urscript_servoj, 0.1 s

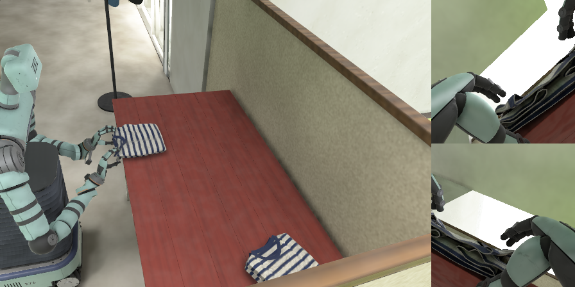R joints 29 38 -54 111 -103 -60 154, 477 -41 799, 85 53 0, 0 0 100, 66, tips 13 0 104, 18 79 105, 3 78 105. L joints 4 11 -31 114 26 49 -62, 471 101 799, 100 -5 0, 0 0 -100, 67, tips 13 1 105, 18 -79 106, 3 -79 105. Torso joints 106. Base. Camera 480 -1164 1818, 29 71 -64, 95 -28 11
servoj([0.5057, 0.6569, -0.9404, 1.9388, -1.7972, -1.0405, 2.6799]) # right
rq_move(47) # right
set_thumb([0.013, 0.000, 0.104]) # right
set_index([0.018, 0.079, 0.105]) # right
set_middle([0.003, 0.078, 0.105]) # right
servoj([0.0732, 0.1875, -0.5331, 1.9821, 0.4457, 0.8500, -1.0776]) # left
rq_move(44) # left
set_thumb([0.013, 0.001, 0.105]) # left
set_index([0.018, -0.079, 0.106]) # left
set_middle([0.003, -0.079, 0.105]) # left
set_torso([0.106])
set_base([0.000, 0.000, 0.0000])

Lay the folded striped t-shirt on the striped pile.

servoj([0.5095, 0.6542, -0.9398, 1.9324, -1.7967, -1.0400, 2.6825]) # right
rq_move(71) # right
set_thumb([0.013, 0.006, 0.104]) # right
set_index([0.018, 0.075, 0.105]) # right
set_middle([0.003, 0.077, 0.105]) # right
servoj([0.0737, 0.1858, -0.5305, 1.9817, 0.4472, 0.8484, -1.0783]) # left
rq_move(50) # left
set_thumb([0.012, -0.001, 0.105]) # left
set_index([0.018, -0.079, 0.105]) # left
set_middle([0.003, -0.079, 0.104]) # left
